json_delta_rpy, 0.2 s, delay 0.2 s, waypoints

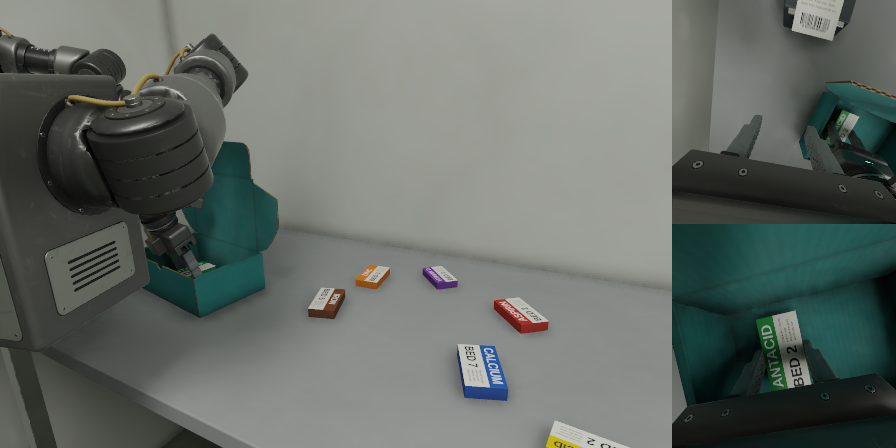R 457 -3 28, 31 -15 -94, -43 -90 0, 51. L 531 151 174, 12 -3 -99, -28 -96 -1, 60. Base. Camera -331 -572 403, 92 26 -29, 26 -96 -4

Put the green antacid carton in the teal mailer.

{"right": {"position": {"x": -0.2, "y": 0.2, "z": -6.3}, "rotation": {"roll": 0.2, "pitch": 0.0, "yaw": 0.8}, "grip": 0.45}, "left": {"position": {"x": 0.4, "y": 0.7, "z": -0.3}, "rotation": {"roll": 0.1, "pitch": 0.0, "yaw": 0.3}}, "base": {"forward": 0.7, "left": 0.0, "turn_left": 0.0}}
